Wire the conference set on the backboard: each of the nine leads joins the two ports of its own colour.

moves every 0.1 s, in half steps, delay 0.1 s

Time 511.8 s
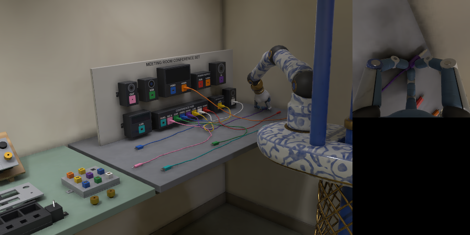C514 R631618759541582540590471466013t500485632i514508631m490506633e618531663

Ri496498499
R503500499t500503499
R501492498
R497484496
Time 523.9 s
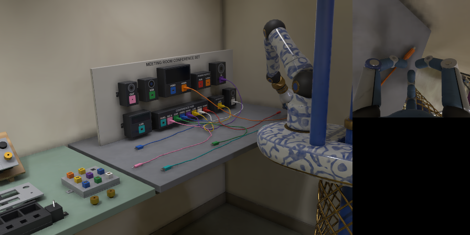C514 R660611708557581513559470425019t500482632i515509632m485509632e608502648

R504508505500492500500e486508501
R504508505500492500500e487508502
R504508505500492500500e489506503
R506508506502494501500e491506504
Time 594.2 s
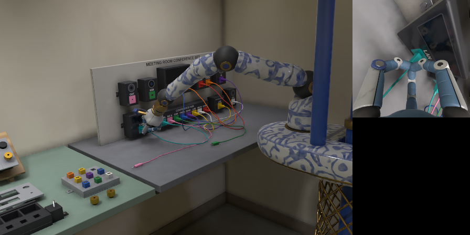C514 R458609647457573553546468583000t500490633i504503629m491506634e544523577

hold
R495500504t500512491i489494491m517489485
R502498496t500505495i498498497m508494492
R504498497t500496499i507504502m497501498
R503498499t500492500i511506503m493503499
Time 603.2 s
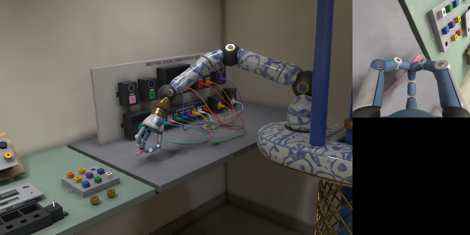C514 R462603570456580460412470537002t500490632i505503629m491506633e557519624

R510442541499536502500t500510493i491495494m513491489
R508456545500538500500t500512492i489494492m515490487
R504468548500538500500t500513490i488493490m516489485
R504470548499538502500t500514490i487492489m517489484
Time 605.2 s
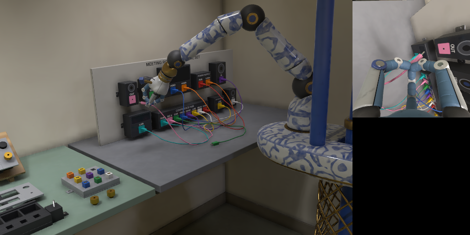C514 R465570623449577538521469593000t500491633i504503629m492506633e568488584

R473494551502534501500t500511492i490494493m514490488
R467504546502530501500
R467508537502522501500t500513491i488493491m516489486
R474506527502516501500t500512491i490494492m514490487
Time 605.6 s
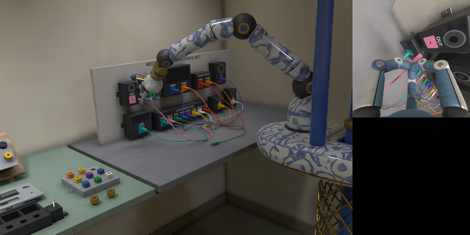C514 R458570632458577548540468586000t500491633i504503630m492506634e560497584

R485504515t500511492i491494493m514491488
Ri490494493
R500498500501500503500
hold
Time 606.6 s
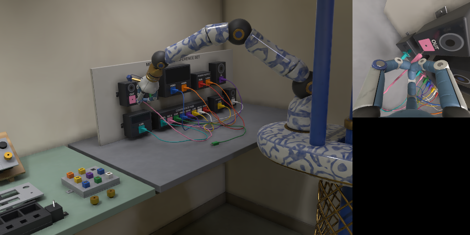C514 R457570634459576550544468584000t500491634i504503630m492506634e557499584

R490496506496500495500
R491496509494498494500
R492498507494498494500
R490496506496500495500
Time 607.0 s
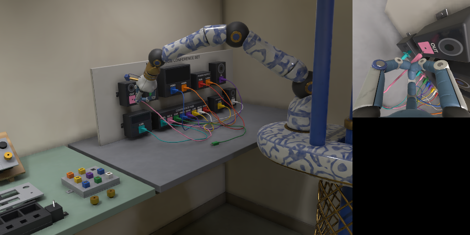C514 R455570636462580547542470586000t500491634i504503630m492506634e555502588

R491498504496500498500
R494502506
R498502508
R499502506500500500500
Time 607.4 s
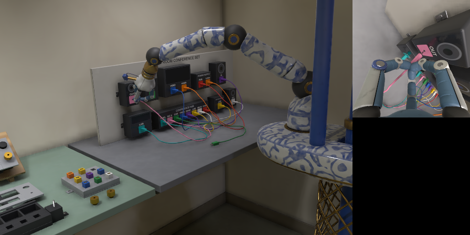C514 R453570637463581546541471586000t500491634i504503630m492506634e554504590

R500504504
R500504504
R500504504
R497502505
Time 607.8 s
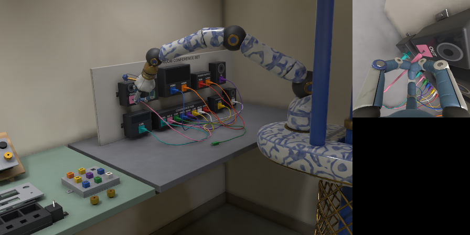C514 R453571638463581546541471586000t500491634i504503630m492506634e554505590

R495500504
R493498505
Rt500513491i489493491m515489486
R497498505t500514489i487492489m517489484
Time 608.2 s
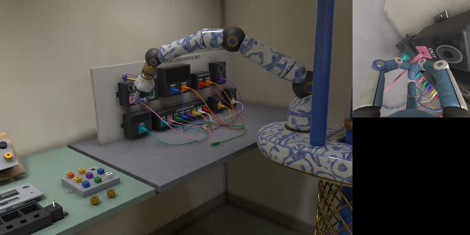C514 R452571638463581545541471586000t500491634i504503630m492506634e553506591

Rt500515488i486491487m519488482
hold
hold
R495498504
R493498510
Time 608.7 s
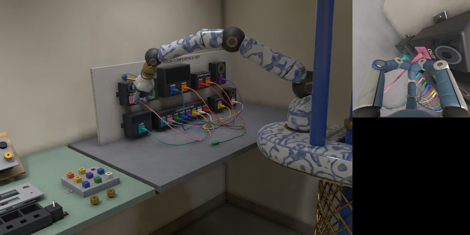C514 R452571638463581545541471586000t500491634i504503630m492506634e553507591

R489500512
R487500516500500500500
R486500518
R490500515m519488482
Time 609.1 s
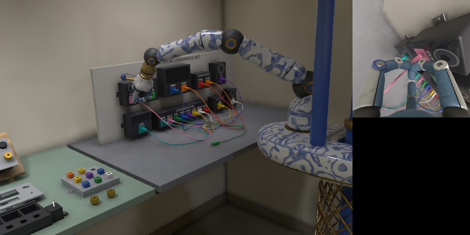C514 R450570640463581545541471586000t500491634i504503630m491506634e551509593

R491500513
Ri487492488
hold
hold
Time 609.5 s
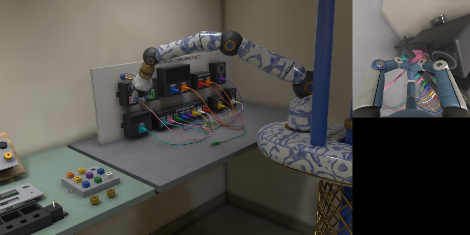C514 R450570640463581545541471586000t500491634i503503629m490506634e551510593

hold
hold
hold
hold
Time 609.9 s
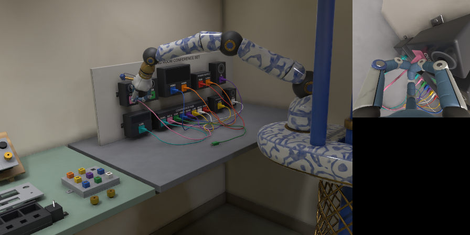C514 R450570640463581545541471586000t500491634i503503629m490506634e551510593

R498500504t500513490i490493491m518489484
R504498497t500505494i498498497m509495491
Rt500495498i509504502m499501497
Rt500492499i512506503m494503498
R501498498
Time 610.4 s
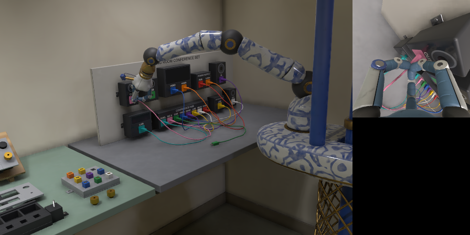C514 R450570640463581545541471586004t500489632i506504630m491506632e552509593

R503498495
R511492488500498500500
R522484480500494500500
R543482471500488500500
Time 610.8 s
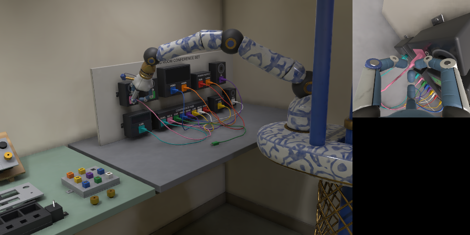C514 R452569638462581545540471587019t500483633i515508633m485509632e554505591

R561488467500480500500
R583502467499470497500
R599516471499464497500
R606528479498460499500
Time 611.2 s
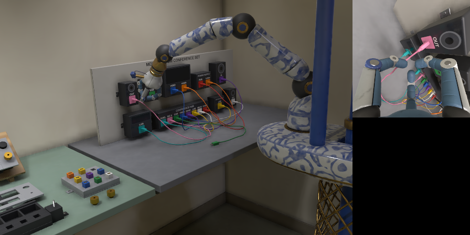C514 R465568631455581538525470592019t500482633i515508633m485509632e569488589

R605534486498460499500
R602538491499460497500
R599542493497460496500
R598544495497460496500
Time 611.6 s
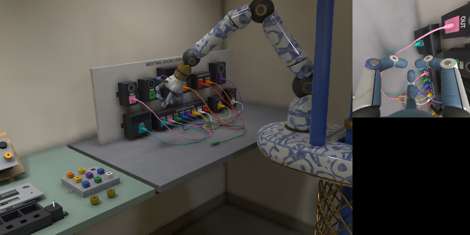C514 R487575628446581524498470595019t500482633i515508633m485509632e586478596

R598542498498460499500
R595540496498460499500
R595538496498460499500
R592538497498460499500
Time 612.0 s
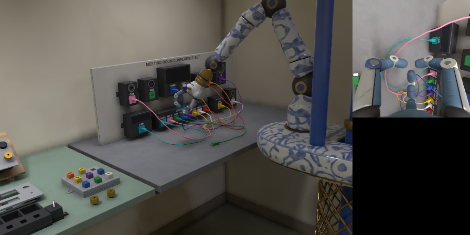C514 R507584626443581508471470591019t500482633i515508633m485509632e601477612

R595538496498460499500
R592540497498458499500
R590542496497458501500
R586548496497460501500
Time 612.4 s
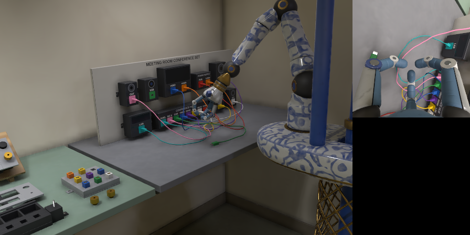C514 R526593624444582492445470578019t500482633i515508633m485509632e620484631

R582552496498460499500
R565556494499464497500
R543556491499470497500
R518552491501478498500e505552546
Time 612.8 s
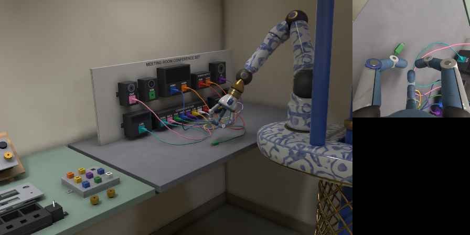C514 R542604621448582476426471561019t500482633i515508633m485509632e632498645

R501542494500486500500e485538533
R496524495e483518516
R496508498501498498500e489504503
R500500500e496500500
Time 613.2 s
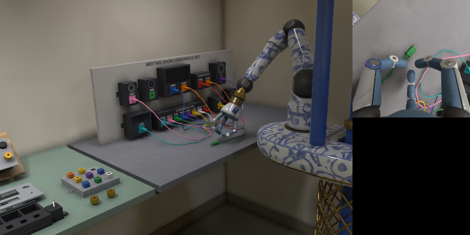C514 R543611620450582471421471555019t500482633i515508633m485509632e630503650

Re498498499
hold
hold
R500500500
R499502497500498500500
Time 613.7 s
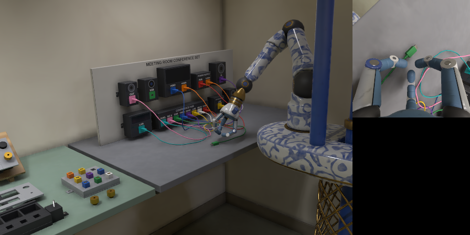C514 R543611620451582472421471554019t500482633i515508633m485509632e630503650

R496504495500496500500
R495506493498496499500
R497508494498496499500
R497508494499494502500
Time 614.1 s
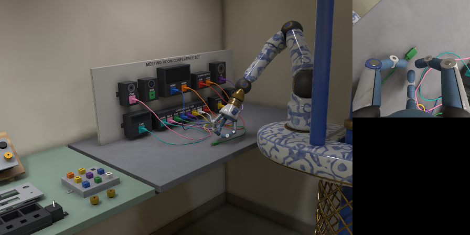C514 R542612619452582470419472552019t500482633i515508633m485509632e628505651

R497506494
R495506493500496500500
R496506491500496500500
R497508494500494500500
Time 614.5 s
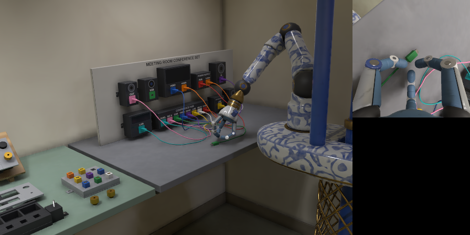C514 R541614617452582468418472549019t500482633i515508633m485509632e627506653

R497508494
R496508495500498500500
R496508495500498500500
R499510497
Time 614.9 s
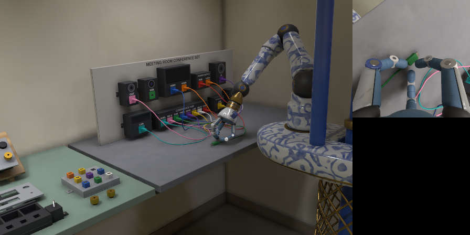C514 R540616616453582467417472547019t500482633i515508633m485509632e625508653

R498510499
R496510498
R498510499
R498510499
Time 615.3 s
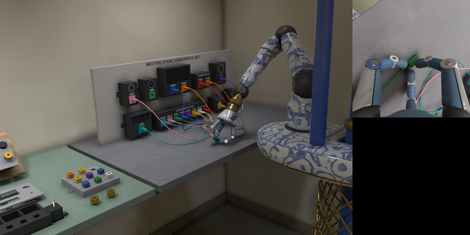C514 R540618616453582466417472547019t500482633i515508633m485509632e623508654

R501510498
R501510498
R500500500
Rm500499501
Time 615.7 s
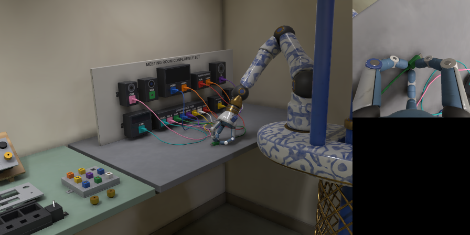C514 R540619616453582467416472547018t500483632i515508633m485509632e621509654

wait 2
Rt500499500
hold
Rt500500501i499500500
Rt500505501i495498500m505497500
R501504498t500505500
R499506497502500501500t500505500i496497500
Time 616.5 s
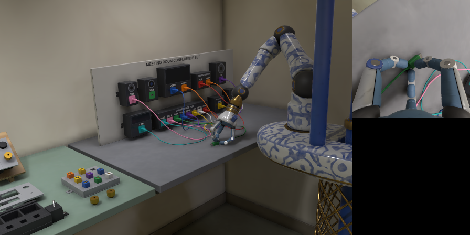C514 R540619616453582467416472547012t500486633i512507633m488507633e621509654

R498506499t500500499i499499499m501499499
Rt500503498i495496496m505496496
hold
hold
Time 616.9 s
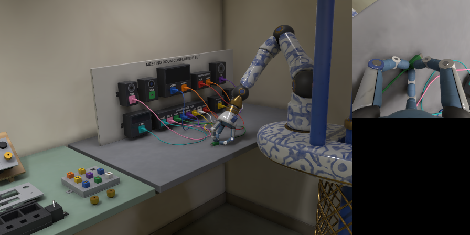C514 R540619616453582467417471547011t500487632i511506631m488507633e620508654

Ri497498499m505496496
hold
Rt500503498i499500501
R500502500
R499496502
R503486504m504496497
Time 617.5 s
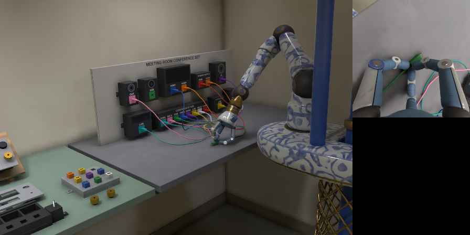C514 R540619616453582467417471547009t500487632i510505631m489507632e621508654

R506478506i497498499m504498498
R510474507t500503499i496498498m504497498
R510472507t500504498i496498497m505497497
R510474507i496498498m505496497
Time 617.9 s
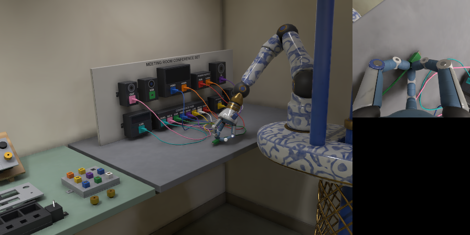C514 R541615617453582467417471547004t500489631i507504630m492506631e627507653

R508480506t500505498i496498498m506495496
R505488503t500505497i496498498m507495495
Rt500506497i495497497m508495494
Rt500507496i495497496m509494493
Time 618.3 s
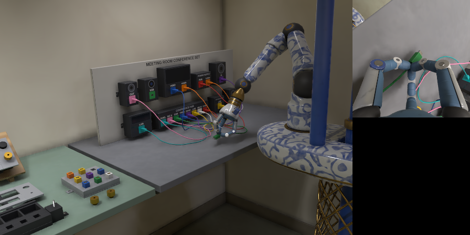C514 R543611618453582467417471547002t500490632i505503629m492506632e631506652

Ri494497496m510493493
Rt500508495i493496496m511493492
Ri492496495m511492491
Rt500509494i492495494m512492490
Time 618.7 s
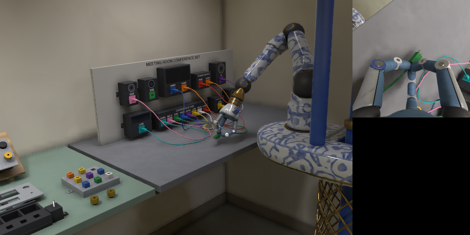C514 R543611618453582467417471547001t500490632i505503630m492506633e631506652

R503486504500502500500
R510466507499508502500
R506444514498516504500
R494428520498526504500
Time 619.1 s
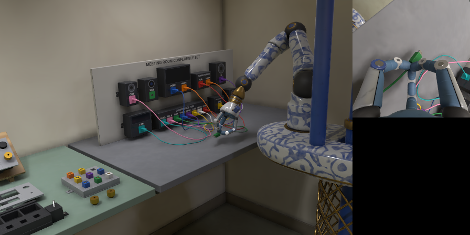C514 R544607619451582469419471550001t500490632i505503630m492506633e637503649

R474432523498534504500t500511492i490494492m514490488
R456448524500538504500t500512491i488493490m516489486
R442460524499538506500t500513490i487493489m517489484
R439466524499536506500
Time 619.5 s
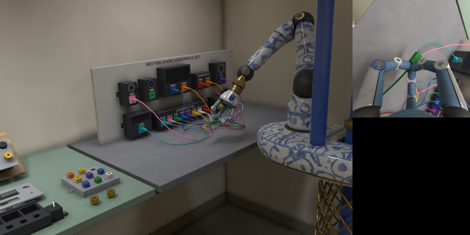C514 R537595624444580481434469568001t500490632i505503630m492506633e633490638

R440470523500536504500
R439472524502538505500t500512492i489494491m515490486
R439472522502538505500t500513491i487493490m517489485
R440470523503538504500t500513490i487492489m517488484
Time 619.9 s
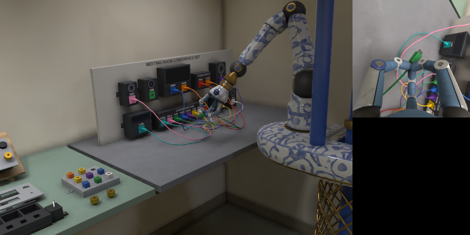C514 R524589629438578497455467583001t500491632i505503630m492506633e618480626

R440472523503538504500t500513490
R440470523503538504500t500514490i486492488m518488483
R445472523503536504500
R450474521504532502500
